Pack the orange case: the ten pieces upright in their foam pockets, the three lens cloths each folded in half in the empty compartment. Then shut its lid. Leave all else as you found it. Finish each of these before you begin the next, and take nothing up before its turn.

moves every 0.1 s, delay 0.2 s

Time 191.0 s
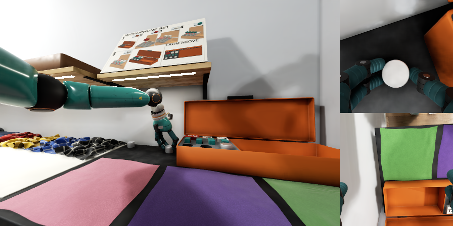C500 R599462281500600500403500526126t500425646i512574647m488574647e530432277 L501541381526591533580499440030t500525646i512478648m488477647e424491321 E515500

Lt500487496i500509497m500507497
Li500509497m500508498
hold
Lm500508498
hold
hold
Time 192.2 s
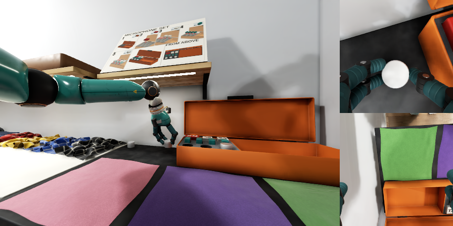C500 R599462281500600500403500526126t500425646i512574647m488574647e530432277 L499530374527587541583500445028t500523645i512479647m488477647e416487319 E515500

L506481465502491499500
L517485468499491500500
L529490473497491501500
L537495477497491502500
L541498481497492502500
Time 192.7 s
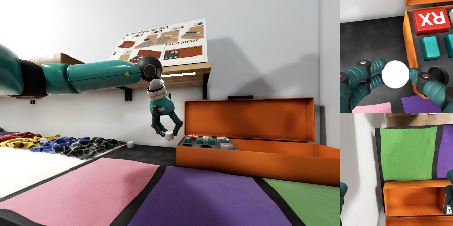C500 R599462281500600500403500526126t500425646i512574647m488574647e530432277 L505520357521585548592500460028t500523645i512479647m488477647e420484321 E515500

L541501485497493502500
L541503487497494501500
L540504488497495501500
L532506491496498501500
L522508495
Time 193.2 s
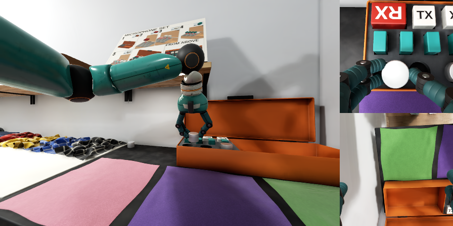C500 R599462281500600500403500526126t500425646i512574647m488574647e530432277 L527521348513588545596500472028t500523645i512479647m488477647e447484325 E515500

L511505498498500500500
hold
L500500500
hold
hold
L500501501
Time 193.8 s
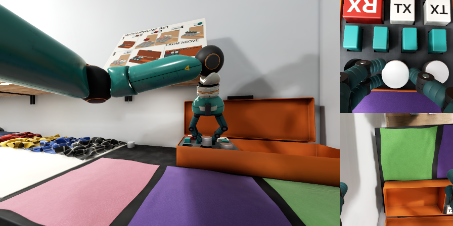C500 R599462281500600500403500526126t500425646i512574647m488574647e530432277 L533523347512590542596500473028t500523645i512479647m488477647e454485325 E515500

hold
L500502501500500499500
L500504501
L499504501
L500504500
L500504500
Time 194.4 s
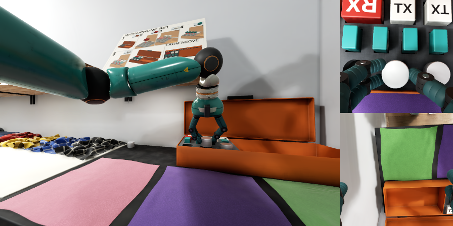C500 R599462281500600500403500526126t500425646i512574647m488574647e530432277 L533525348513590542596499473028t500523645i512479647m488477647e453486325 E515500

L500503500
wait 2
Lt500492497i500506498m500506498
Lt500497499i500502499m500502499
L500500500499500500500t500501500i500499500m500499500
Lt500502500i500498500m500498500
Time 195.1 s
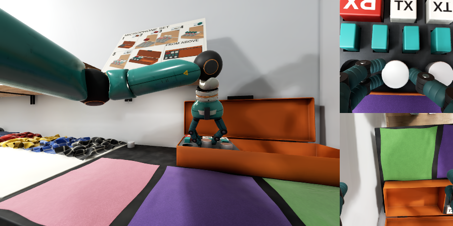C500 R599462281500600500403500526126t500425646i512574647m488574647e530432277 L533526348513590542596499473029t500523645i512478647m488477646e453487325 E515500

Lt500503500i500497500m500497500
Lt500503500i500497500m500497500
Lt500502500i500497500m500498500
hold
hold
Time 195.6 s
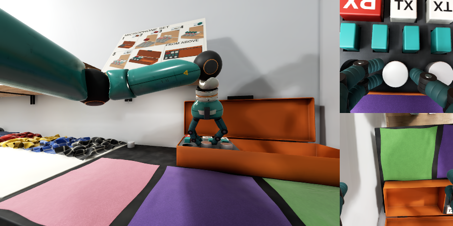C500 R599462281500600500403500526126t500425646i512574647m488574647e530432277 L533526348513590541596499473036t500527646i512475647m488474647e453487325 E515500

hold
L500491500502500501500
L498484500504500501500
L490487502504499500500
L479494506503499499500
L466497510503498499500
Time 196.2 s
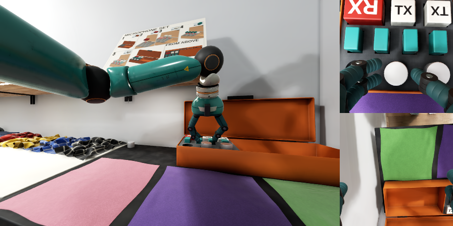C500 R599462281500600500403500526126t500425646i512574647m488574647e530432277 L532522348512589544596500473037t500528646i512473647m488473647e452484325 E515500

L457498512503498499500
L454500513503498499500
L456501513503498499500
L460502514502498500500
L462504515502498500500
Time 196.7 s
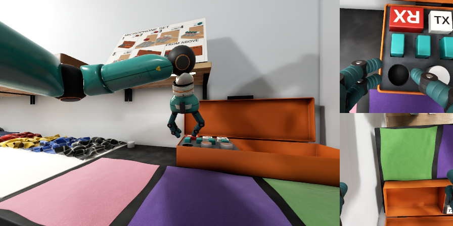C500 R599462281500600500403500526126t500425646i512574647m488574647e530432277 L512520354512585550597500476037t500528646i512473647m488473647e429484323 E515500

L463506516502497499500
L465507517502497499500
L466507518502497500500
L467507519501498500500
L468508521500498500500
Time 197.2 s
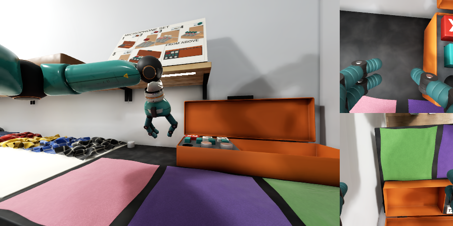C500 R599462281500600500403500526126t500425646i512574647m488574647e530432277 L491523362511583554598500481037t500528646i512473647m488473647e411484317 E515500

L468509524500498500500
L470509525500498500500
L471509526499497500500
L471509527499497500500
L472509528500498500500
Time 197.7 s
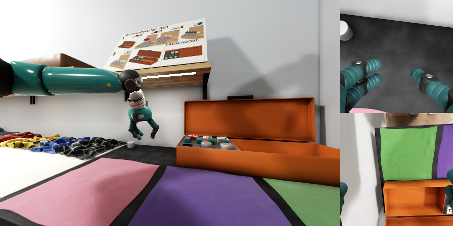C500 R599462281500600500403500526126t500425646i512574647m488574647e530432277 L473528375508583555599501485037t500528646i512473647m488473647e401483311 E515500

L472508528499498500500
L473507528497498500500
L474506530495497501500
L477505530495498501500
L482503525496498501500
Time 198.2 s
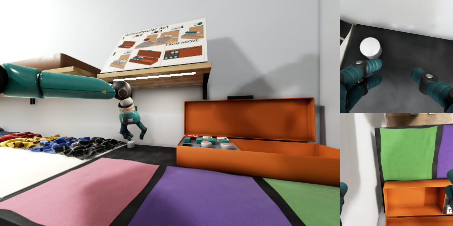C500 R599462281500600500403500526126t500425646i512574647m488574647e530432277 L458532390506586551599500489037t500528646i512473647m488473647e400484311 E515500

L487502518497499500500
L493501509498499500500
hold
hold
L500501500499500500500t500503500i500497500m500497500
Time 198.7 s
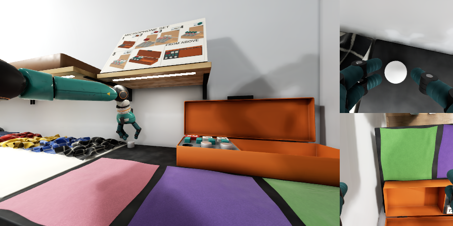C500 R599462281500600500403500526126t500425646i512574647m488574647e530432277 L450534400504589545600500492037t500528646i512473647m488473647e405485314 E515500

L500502500498500500500
L501503500498500501500
L501505500498500501500
L501508500
L500509500
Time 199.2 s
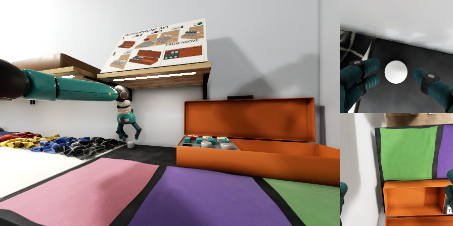C500 R599462281500600500403500526126t500425646i512574647m488574647e530432277 L450535400503590543600501492043t500530646i512471647m488470647e406485314 E515500

L499510500
L500509500
L500507500
L500505500
hold
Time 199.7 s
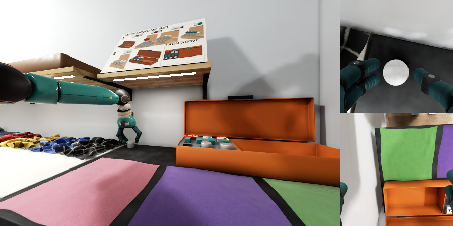C500 R599462281500600500403500526126t500425646i512574647m488574647e530432277 L450540400503591542600501492043t500531646i512470647m488470647e406487314 E515500

hold
hold
Lt500495500i500505500m500505500
hold
Lt500495500i500505500m500505500
Lt500495500i500505500m500505500
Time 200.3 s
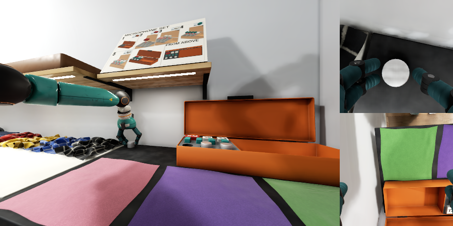C500 R599462281500600500403500526126t500425646i512574647m488574647e530432277 L450541400503591542600501492037t500527646i512473647m488473647e406487314 E515500

Lt500495500i500505500m500505500
Lt500498500i500505500m500505500
Lt500497499i500502499m500502499
Lt500493497i500505498m500504498
Lt500488496i500507497m500507497
Li500508497
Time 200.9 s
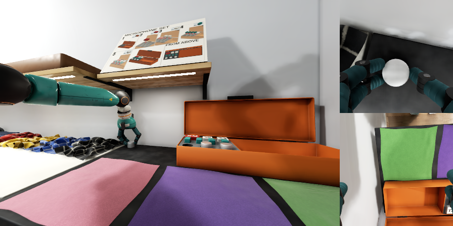C500 R599462281500600500403500526126t500425646i512574647m488574647e530432277 L450541400503591542600501492030t500524646i512477647m488477646e406487314 E515500

Lm500508498
Li500508498
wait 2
L502492497501501500500
L504483492502501499500
L509479485502502499500e489486495
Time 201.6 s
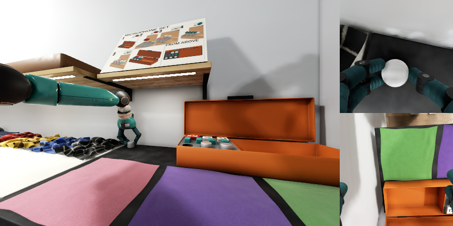C500 R599462281500600500403500526126t500425646i512574647m488574647e530432277 L451541400503591542600501491028t500523645i512477646m488477646e406487314 E515500

L515481479502503499500e489488494
L520485476503502499500
L523490473502502500500
L527493471501502500500
L531492470502502499500
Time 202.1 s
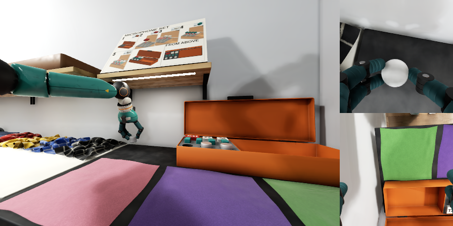C500 R599462281500600500403500526126t500425646i512574647m488574647e530433277 L458531390506588547599500488028t500523645i512478646m488477646e401482311 E515500

L533493470502503500500
L533494471501503500500
L533494473501502500500
L532492475500502500500
L533490477499503500500
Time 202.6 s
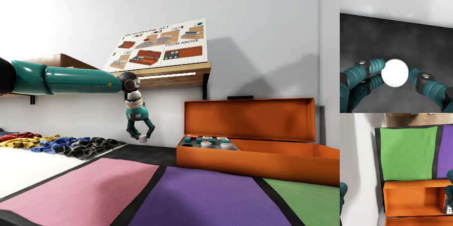C500 R599462281500600500403500526126t500425646i512574647m488574647e530432277 L476527374509586550599500483028t500523645i512478646m488477646e404483314 E515500

L533490478499503500500
L534491478498503501500
L534492480498504501500
L535495482498503500500e529497511
L536498484497502501500
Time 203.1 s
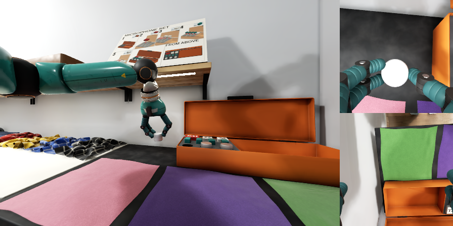C500 R599462281500600500403500526126t500425646i512574647m488574647e530432277 L494522361511587548598500478028t500523645i512478646m488477646e418483320 E515500

L537501485497502501500
L537504486497502501500
L530505490498502501500
L521504493
L511502496499501500500
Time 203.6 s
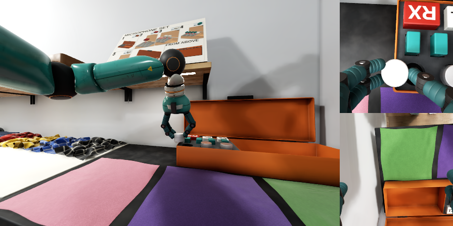C500 R599462281500600500403500526126t500425646i512574647m488574647e530432277 L514522353511590543596500474028t500523645i512478646m488477646e436483324 E515500

L503501499
hold
hold
L500500500501500500500
L500500500502500500500
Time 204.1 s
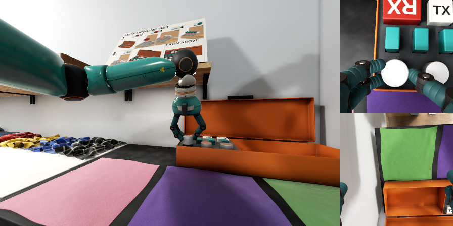C500 R599462281500600500403500526126t500425646i512574647m488574647e530432277 L518523351512590542596500473028t500523645i512478646m488477646e439484325 E515500

L500501500503500500500
L500501500504500501500
L500501500505500501500
L500500499505500500500
L499501499503500500500
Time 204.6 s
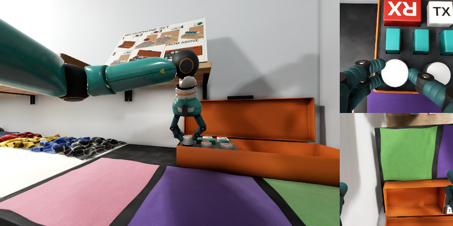C500 R599462281500600500403500526126t500425646i512574647m488574647e530432277 L518523351511587547596503473028t500523645i512478646m488477646e439484325 E515500

L499503500502500501500
L500504500
L501504500
L500504500
L499503500
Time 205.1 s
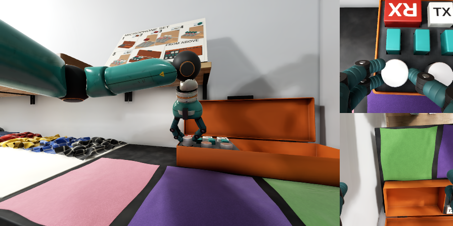C500 R599462281500600500403500526126t500425646i512574647m488574647e530432277 L518525351510586551596505473028t500523645i512478646m488477646e439485325 E515500

hold
hold
hold
Lt500495499i500504499m500504499
L500500500t500501500i500500501m500501500
Lt500502500i500498500m500498500
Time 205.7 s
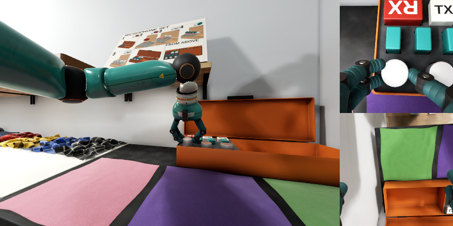C500 R599462281500600500403500526126t500425646i512574647m488574647e530432277 L518525351510586551596505473028t500523645i512478646m488477646e439485325 E515500

Lt500502500i500497500m500497500
Lt500502500m500497500
Lt500502500i500498500
Lt500502500i500498500
hold
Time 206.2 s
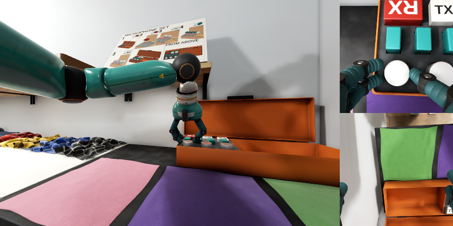C500 R599462281500600500403500526126t500425646i512574647m488574647e530432277 L518525351510586551596504473035t500526645i512475647m488474646e439485325 E515500

Lt500501500
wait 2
L500490499
L500482497500501500500
L497485494497506501500
L493493490495512502500
L488496486494514502500
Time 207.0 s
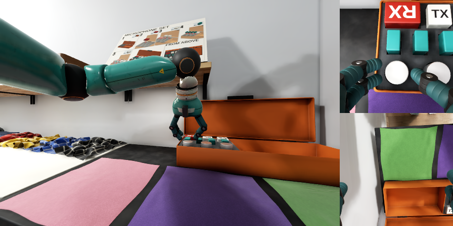C500 R599462281500600500403500526126t500425646i512574647m488574647e530432277 L518521350511586550596505471037t500528645i512473647m488474646e438482325 E515500

L485497482493515502500
L483498478493515502500
L481499477493514502500
L481499477493515502500
L482499478493515502500
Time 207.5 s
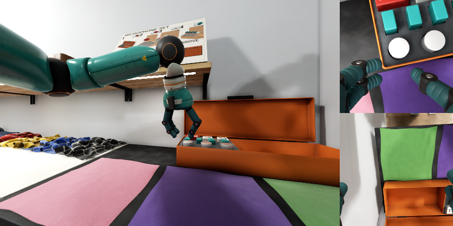C500 R599462281500600500403500526126t500425646i512574647m488574647e530432277 L510519340519592536584504446037t500528645i512473647m488474646e425481323 E515500

L483499480493514503500
L485500482494514504500
L486501483496515505500
L487501483497515506500
L488501484497515507500
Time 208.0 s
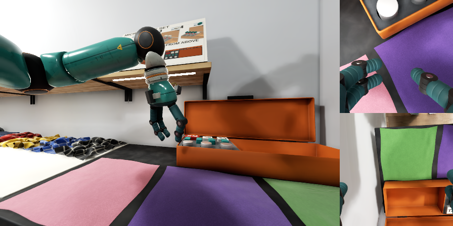C500 R599462281500600500403500526126t500425646i512574647m488574647e530432277 L501519329521596519565501424037t500528645i512473647m488474646e416479319 E515500

L488501484497515507500
L488502485497514506500
L488503485497514506500
L488504485496515506500
L489505485496515506500
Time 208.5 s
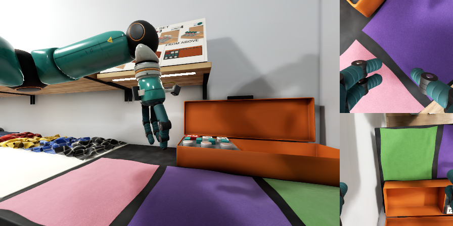C500 R599462281500600500403500526126t500425646i512574647m488574647e530432277 L494520319513599509541503409037t500528645i512473647m488474646e414478319 E515500

L489505486497514506500
L490505486497514506500
L492504489498512505500
L494503493498508504500
L497502496499504502500
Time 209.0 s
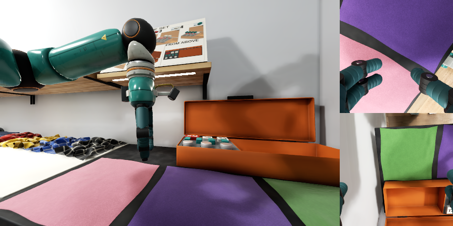C500 R599462281500600500403500526126t500425646i512574647m488574647e530432277 L488522311503600501515500401037t500528645i512473647m488474646e414479319 E515500

hold
hold
hold
L500501500e500495499
R500501500
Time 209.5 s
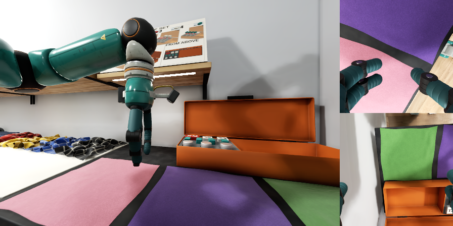C500 R599462281500600500403500526126t500425646i512574647m488574647e530432277 L487523310501600500509500400037t500528645i512473647m488474646e414479319 E515500

Re499500501 L500500500500500500500e499496499
Re499498502 L500501500e499496498
R500500500e498494501 L500501501e499494497
R500502500e497493500 Le498493497
Re497493501 Le498491496
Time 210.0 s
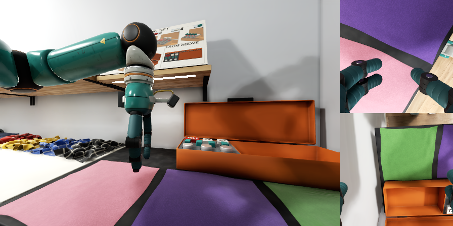C500 R599466281500600500403500526126t500425646i512574647m488574647e529435277 L486527309500600500509500400037t500528645i512473647m488474646e413480317 E515500

Re497491500 Le498489495
Re497490500 L500501500e498488494
R500502500e497490499 Le498488493
Re497488498 L500501500e499486492
Re497488497 Le499486491
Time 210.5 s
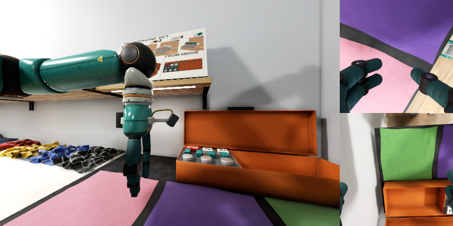C500 R599478280500600501403500526126t500425646i512574647m488574647e527440275 L486538308500600500509500400037t500528645i512473647m488474646e412485313 E515500

Re497488496 Le499485490
Re498488495 L499501500e500484489
R500501499e498487493 Le500484489
R500501499e499488492 L499501500500500500500e501485489
Re499490492 Le501487489
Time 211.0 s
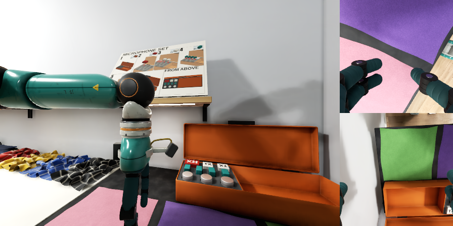C500 R598493278500600500403500526126t500425646i512574647m488574647e525449271 L486554306500600500509499400037t500528645i512473647m488474646e411491306 E515500

R500499500e500491491 L500499500e501488489
Re500492492 Le502490490
R500499500e500493493 L500499500e501492492
Re500496495 L500499500501500500500e501495494
R500498500 Le500496497
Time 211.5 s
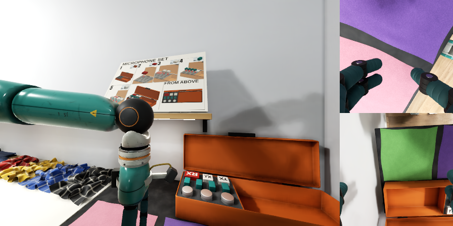C500 R598504277500600500403500526126t500425646i512574647m488574647e525455266 L485565305500600499509499400037t500528645i512473647m488474646e412496300 E515500

R500498499 L500499501
hold
hold
R500498500
hold
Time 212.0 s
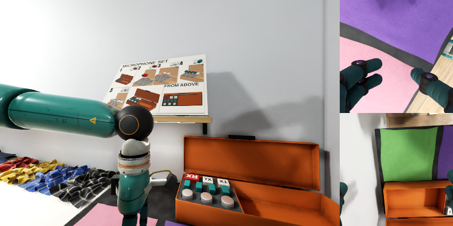C500 R598505277500600500403500525126t500425646i512574647m488574647e525456265 L485566305500600500509500400037t500528645i512473647m488474646e412497299 E515500

hold
B498504500
B496509500
B493515500
B490520499
B487524499
